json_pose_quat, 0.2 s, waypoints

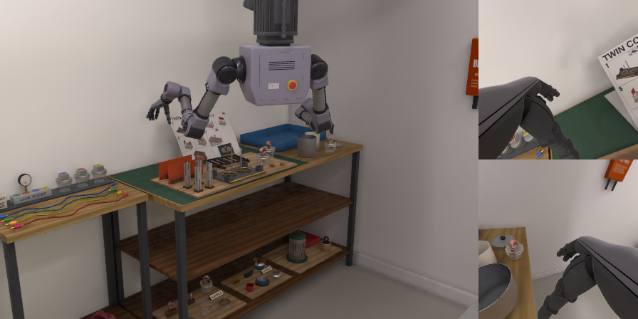R 543 -531 212, 43 -8 -90, -18 -98 0, 96, tips 15 -11 123, 26 104 125, 5 104 125, -16 104 122, -39 101 104. L 578 428 327, 12 -3 -99, -83 -55 -9, 96, tips 15 12 123, 26 -105 124, 5 -106 125, -16 -106 122, -40 -102 103. Base. Camera -2175 878 897, 91 -30 -28, -31 -95 0
{"right": {"position": [0.543, -0.531, 0.212], "rotation": [0.021, 0.970, -0.090, 0.223], "gripper": 0.096, "thumb": [0.015, -0.011, 0.123], "index": [0.026, 0.104, 0.125], "middle": [0.005, 0.104, 0.125], "ring": [-0.016, 0.104, 0.122], "little": [-0.039, 0.101, 0.104]}, "left": {"position": [0.578, 0.428, 0.327], "rotation": [0.016, -0.878, 0.474, -0.060], "gripper": 0.096, "thumb": [0.015, 0.012, 0.123], "index": [0.026, -0.105, 0.124], "middle": [0.005, -0.106, 0.125], "ring": [-0.016, -0.106, 0.122], "little": [-0.040, -0.102, 0.103]}, "base": [0.000, 0.000, 0.000]}

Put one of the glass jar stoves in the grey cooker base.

{"right": {"position": [0.543, -0.532, 0.212], "rotation": [0.020, 0.970, -0.089, 0.224], "index": [0.026, 0.103, 0.125], "little": [-0.040, 0.101, 0.104]}, "left": {"rotation": [0.017, -0.879, 0.474, -0.059]}, "base": [-0.004, -0.009, 0.118]}
